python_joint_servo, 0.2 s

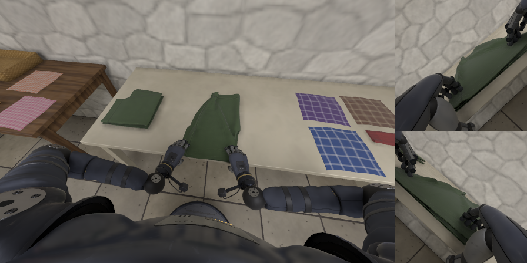R joints 44 48 -109 125 -42 -73 103, 399 -102 794, 50 14 -85, 82 23 52, 73, tips 15 5 125, 21 95 126, 4 91 126, -13 89 122, -27 90 109. L joints 41 50 -107 126 -43 -72 103, 398 115 794, 51 -13 -85, -82 21 -52, 68, tips 15 -8 125, 21 -90 125, 4 -92 125, -12 -88 122, -28 -89 109. Torso joints 693. Base. Head 8 55. Camera 121 10 1394, 57 8 -82, 14 -99 0
right.servo_j([0.763, 0.830, -1.899, 2.189, -0.728, -1.281, 1.801])
right.gripper.move(0.073)
right.move_thumb(0.015, 0.005, 0.125)
right.move_index(0.021, 0.095, 0.126)
right.move_middle(0.004, 0.091, 0.126)
right.move_ring(-0.013, 0.089, 0.122)
right.move_little(-0.027, 0.090, 0.109)
left.servo_j([0.723, 0.877, -1.859, 2.199, -0.753, -1.249, 1.805])
left.gripper.move(0.068)
left.move_thumb(0.015, -0.008, 0.125)
left.move_index(0.021, -0.090, 0.125)
left.move_middle(0.004, -0.092, 0.125)
left.move_ring(-0.012, -0.088, 0.122)
left.move_little(-0.028, -0.089, 0.109)
torso.move(0.693)
base.move(0.000, 0.000, 0.000)
head.move(0.140, 0.959)

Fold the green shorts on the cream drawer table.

right.servo_j([0.753, 0.830, -1.901, 2.190, -0.748, -1.288, 1.807])
right.gripper.move(0.059)
right.move_thumb(0.015, 0.012, 0.125)
right.move_index(0.021, 0.090, 0.126)
right.move_middle(0.004, 0.089, 0.125)
right.move_ring(-0.013, 0.086, 0.122)
right.move_little(-0.027, 0.089, 0.109)
left.servo_j([0.714, 0.875, -1.862, 2.200, -0.770, -1.260, 1.803])
left.gripper.move(0.062)
left.move_thumb(0.015, -0.009, 0.125)
left.move_index(0.021, -0.085, 0.125)
left.move_middle(0.004, -0.087, 0.125)
left.move_ring(-0.012, -0.085, 0.122)
left.move_little(-0.028, -0.088, 0.109)
head.move(0.138, 0.959)
